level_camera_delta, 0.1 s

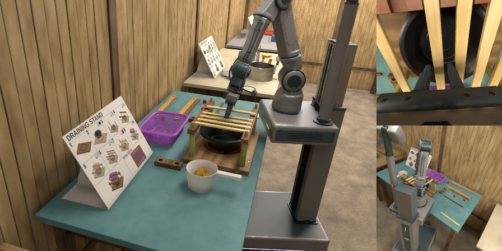R 210 599 1393, -17 98 5, -31 0 -95, 32. Base. Camera 771, 2 43 90, 100 -4 0

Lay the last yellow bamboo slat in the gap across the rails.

R497489504500501500506 B500500500
